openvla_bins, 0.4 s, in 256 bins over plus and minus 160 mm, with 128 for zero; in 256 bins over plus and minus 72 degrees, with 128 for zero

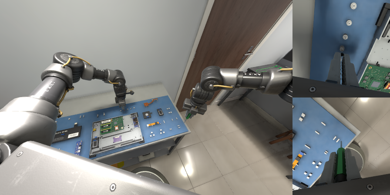R 265 113 609, 0 67 74, 92 29 -26, 16. L -189 80 792, -7 69 72, 26 71 -65, 5. Base. Head 14 48. Camera 696, 0 -67 -74

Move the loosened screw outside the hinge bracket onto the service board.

128 128 128 128 128 128 0 127 131 131 128 128 128 11 128 128 128 128 128
